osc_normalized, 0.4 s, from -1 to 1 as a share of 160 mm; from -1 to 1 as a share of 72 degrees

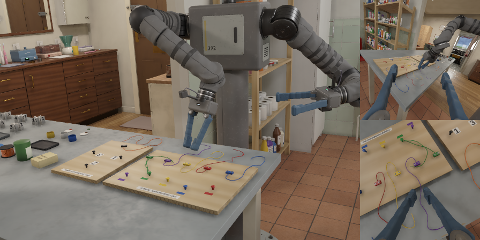R 516 26 42, 42 -18 -89, -39 -92 0, 20. L 375 317 172, 53 -84 -7, -84 -54 9, 124. Camera 1582 539 487, -85 -44 -29, -44 89 -6

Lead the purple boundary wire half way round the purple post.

[-0.001, 0.000, -0.120, 0.000, 0.000, 0.000, 0.72, 0.000, 0.000, 0.000, 0.000, 0.000, 0.000, -1.00]
